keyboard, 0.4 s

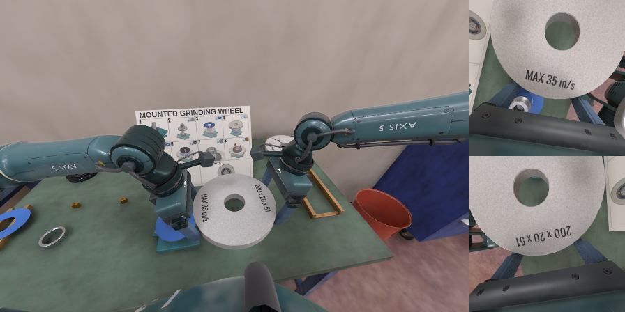R 94 351 251, -26 96 -7, -19 2 98, 97. L -94 349 213, 26 97 5, 21 0 -98, 97. Base. Camera 496, 0 62 78, 100 0 0

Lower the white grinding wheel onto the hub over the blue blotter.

R> x1 L> x1 B 5 12 2.7
